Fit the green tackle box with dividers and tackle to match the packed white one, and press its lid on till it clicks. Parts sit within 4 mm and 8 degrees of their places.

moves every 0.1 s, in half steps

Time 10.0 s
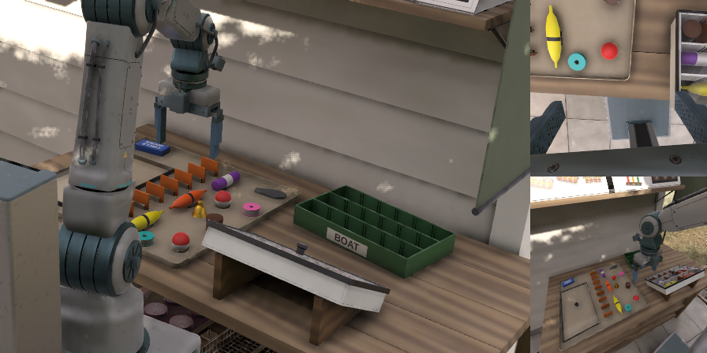C525 R477671641500600500589500455110e457581561

hold
B500500506
B500500521
B500500540
R498500500 B500500555
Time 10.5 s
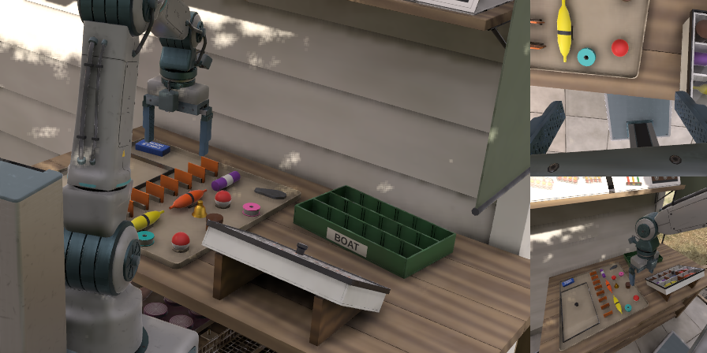C525 R469671643500600500592500461110e456581562

R496500501 B500500559
B500500552
B500500536
R502500500 B502500516
R504500499 B511500502
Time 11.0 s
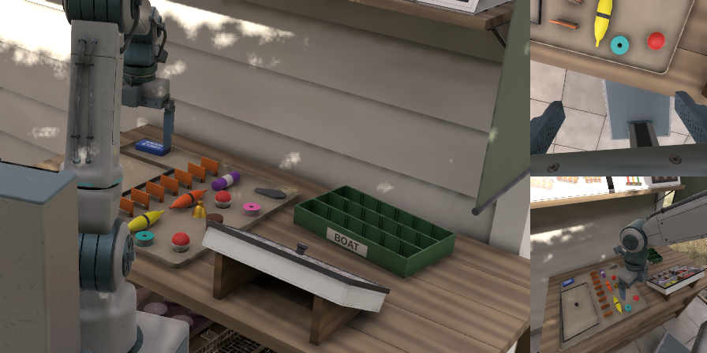C525 R453671645500600500596500474110e450581563

B525500497
B536500498
B535500499
B523500500
B509500495
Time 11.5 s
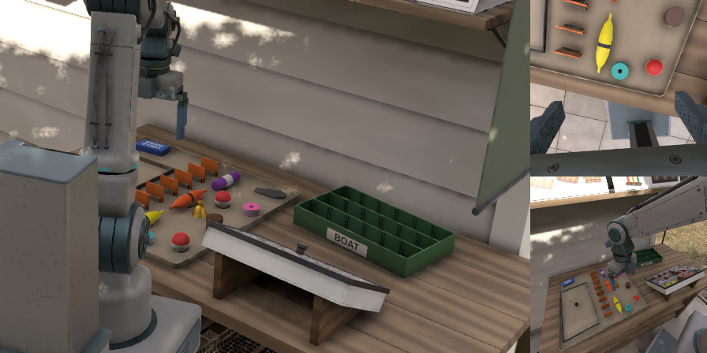C525 R458671659500600500596500473110e454581576

B505500483
R501498498 B509500464
B515499446
R505502503 B518499433
B519499428
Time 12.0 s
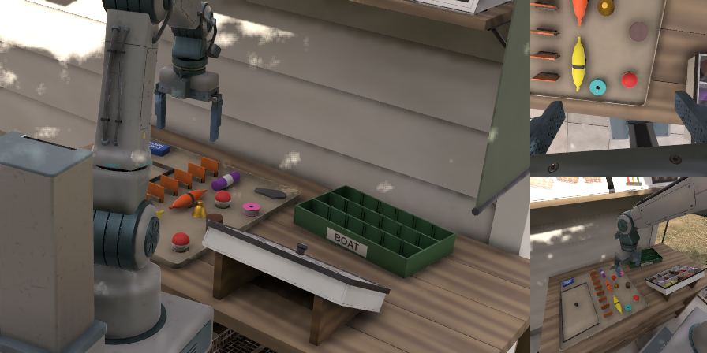C525 R479671662500600500591500458110e461581580

R502500500 B520499430
B518499436
B515499447
B510499463
R498498499 B506500482
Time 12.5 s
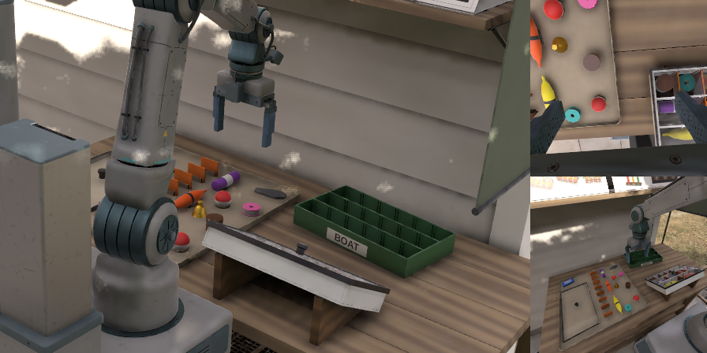C525 R504671661500600500581500442110e472581585

hold
R496498501
hold
hold
hold
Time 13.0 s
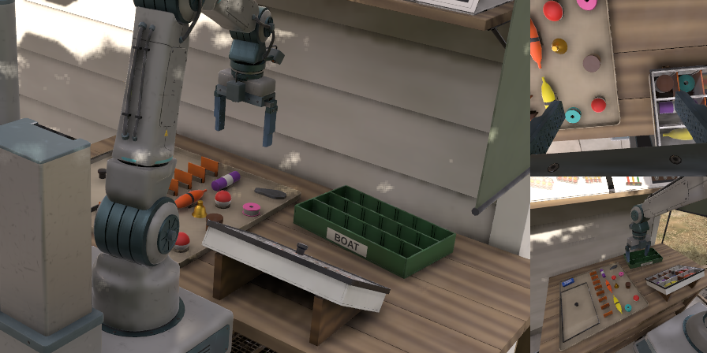C525 R503671661500600500581500442110e472581585

hold
R493524504
R486552510
R477582516
R474596519500502500460
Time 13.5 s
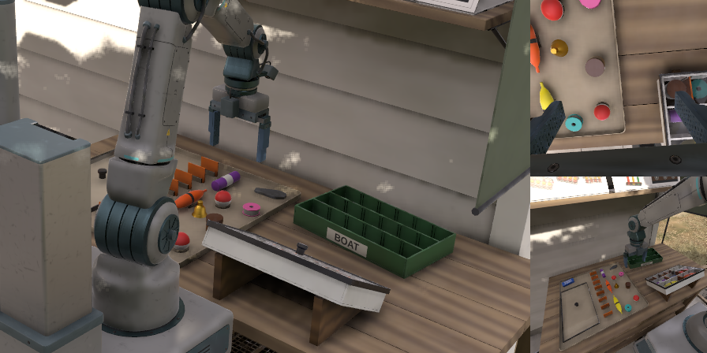C525 R500683664500600500581500442110e473583589

R470606520500502500460
R470608520500502500460
R470606520500502500481
R472598519
R477578516
